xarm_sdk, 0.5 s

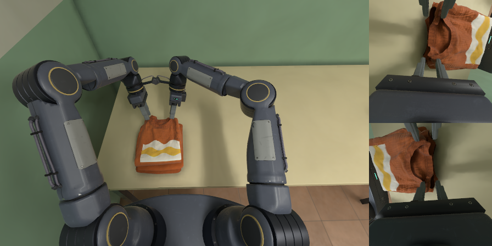R 519 56 89, -34 19 -92, 94 5 -34, 27. L 512 171 90, -31 -23 -92, -94 -6 33, 27. Base. Head 0 54. Camera 47 1 681, 58 0 -81, 0 -100 0
right.set_servo_cartesian([519.1, 56.4, 89.3, -159.8, -11.1, 89.0])
right.set_gripper_position(207)
left.set_servo_cartesian([512.4, 170.6, 89.7, 160.1, -11.2, -82.6])
left.set_gripper_position(211)
base.move(0.0, 0.0, 0.0)
head.move(-0.1, 54.4)

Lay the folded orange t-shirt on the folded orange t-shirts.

right.set_servo_cartesian([521.5, 54.4, 117.4, -166.5, -11.3, 90.4])
left.set_servo_cartesian([514.8, 173.0, 117.9, 166.5, -11.4, -83.9])
base.move(-0.1, 0.1, 0.0)
head.move(-0.1, 54.3)
